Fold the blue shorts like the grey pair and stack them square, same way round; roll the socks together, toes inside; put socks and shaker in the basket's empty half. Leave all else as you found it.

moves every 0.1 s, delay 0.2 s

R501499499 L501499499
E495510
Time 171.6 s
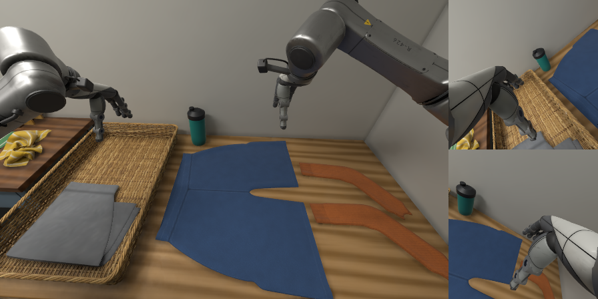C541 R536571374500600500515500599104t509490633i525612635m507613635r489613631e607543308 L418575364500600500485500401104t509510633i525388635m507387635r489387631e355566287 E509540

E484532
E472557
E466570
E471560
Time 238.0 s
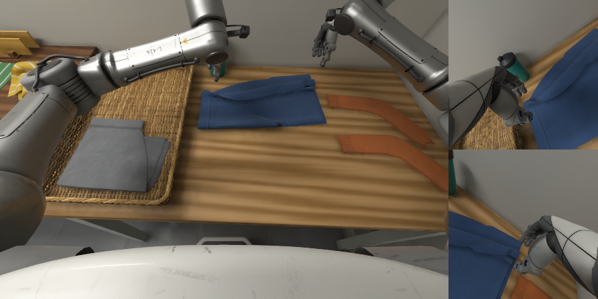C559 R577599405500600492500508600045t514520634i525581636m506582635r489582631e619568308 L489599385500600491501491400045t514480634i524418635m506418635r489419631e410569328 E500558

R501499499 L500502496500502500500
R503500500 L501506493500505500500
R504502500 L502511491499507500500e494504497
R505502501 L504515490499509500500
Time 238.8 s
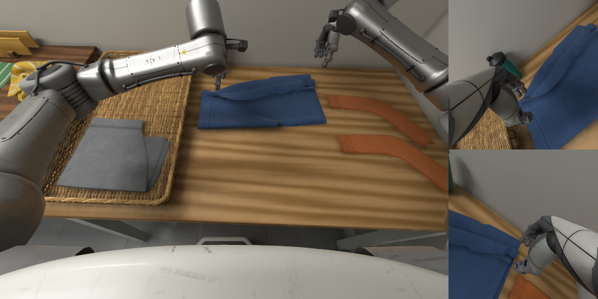C559 R581601406500600491500509600045t514520634i525581636m506582635r489582631e620568307 L492607381498599489484489402045t514480634i524418635m506418635r489419631e407573326 E500558

R508503502 L502530495499513500500
R509503502500500499500 L500530497499511499500
R507502502 L500528499
R505501501 L499526500500502500500
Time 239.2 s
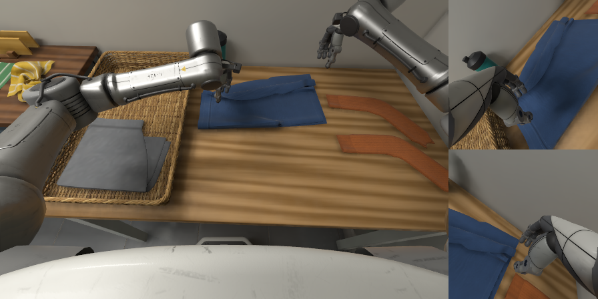C559 R585603407500600491500509600045t514520634i525581636m506582635r489582631e620569306 L493620378495599487465486407045t514480634i524418635m506418635r489419631e405579323 E500558

R504501500 L499522500e503509497
R504501500 L499517500
L499508500
hold
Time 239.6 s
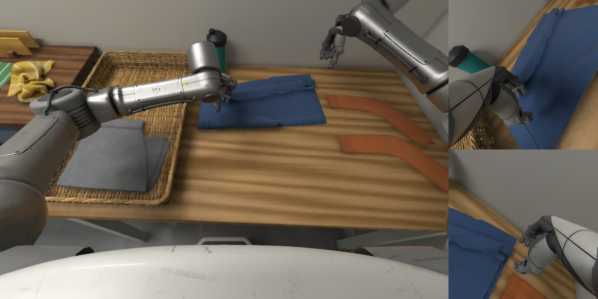C559 R587604408500600491500509600045t514520634i525581636m506582635r489582631e620569306 L493631379494599487462486409045t514480634i524418635m506418635r489419631e406583322 E500558

hold
hold
L500500504
L500501508
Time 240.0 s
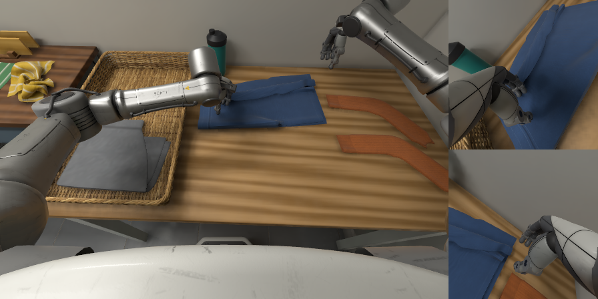C559 R588604408500600491500509600045t514520634i525581636m506582635r489582631e620569306 L493632379494599487462486409045t514480634i524418635m506418635r489419631e406583321 E500558

L501501511
L501500511
L501499511
L501499510500499499500
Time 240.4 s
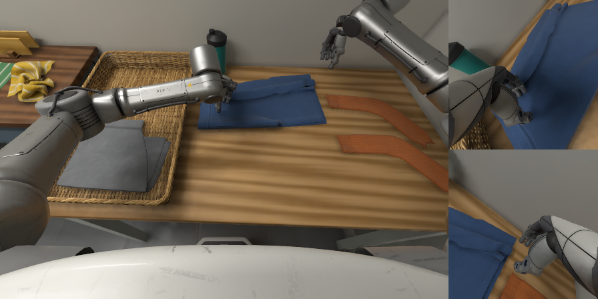C559 R588604408500600491500509600045t514520634i525581636m506582635r489582631e620569306 L493633383494599487462486409045t514480634i524418635m506418635r489419631e408583322 E500558

L501499511
L502499512
L503499512
L503499512
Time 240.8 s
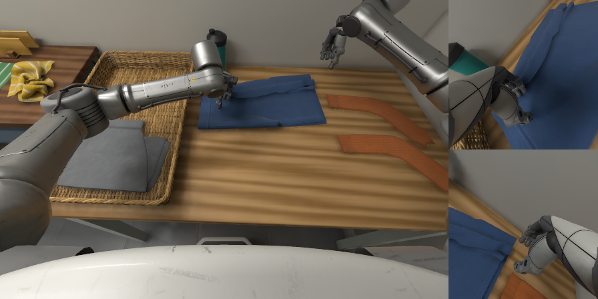C559 R588604408500600491500509600045t514520634i525581636m506582635r489582631e620569306 L494633388495599487463486408045t514480634i524418635m506418635r489419631e411582324 E500558

L502499511
L502499511
L504499511
L506498511
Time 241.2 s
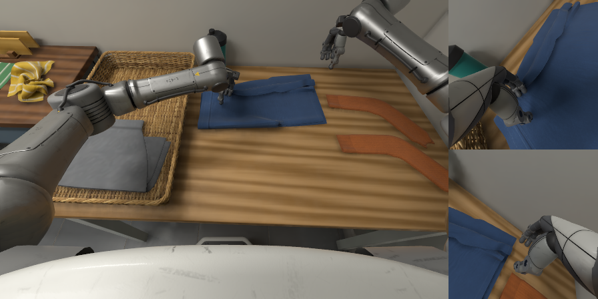C559 R588604408500600491500509600045t514520634i525581636m506582635r489582631e620569306 L496633394495599487463486408045t514480634i524418635m506418635r489419631e415581325 E500558

L507498511
L508499510
L510499509
L510499509
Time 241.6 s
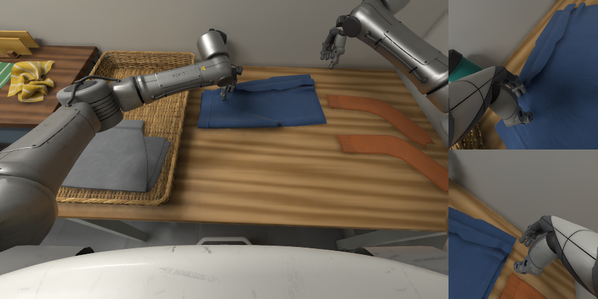C559 R588604408500600491500509600045t514520634i525581636m506582635r489582631e620569306 L499633399495599487463486408045t514480634i524419635m506419635r489419631e421580327 E500558

L511499508
L510499507
L511499507
L511499507
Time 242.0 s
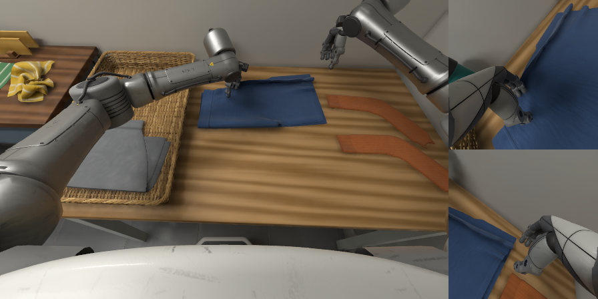C559 R588604408500600491500509600045t514520634i525581636m506582635r489582631e620569306 L504633403495599486462486408045t514480634i524419635m506418635r489419631e427578329 E500558

L512499505
L512498505
L512498505e520493503
L512499505
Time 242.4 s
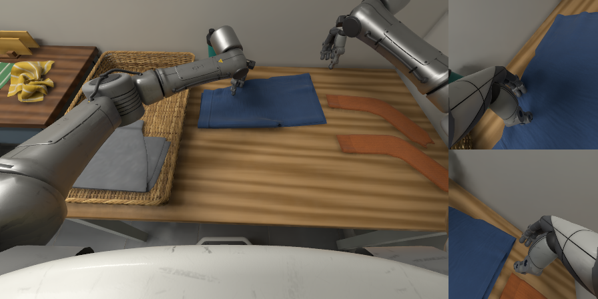C559 R588604408500600491500509600045t514520634i525581636m506582635r489582631e620569306 L509633406495599487462486408045t514480634i524419635m506418635r489419631e435577330 E500558

L512499504
L512498504
L512499503
L512499503
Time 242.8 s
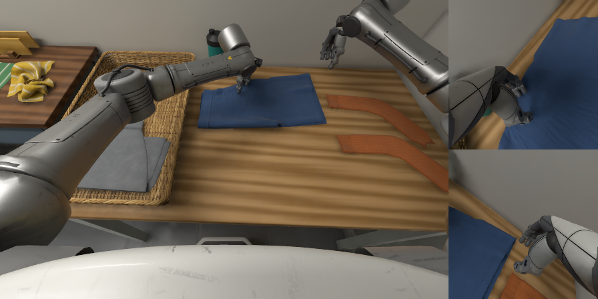C559 R588604408500600491500509600045t514520634i525581636m506582635r489582631e620569306 L514633408495599487463486408045t514480634i524419635m506418635r489419631e442575330 E500558

L512498503
L512498503
L511499503
L511499502
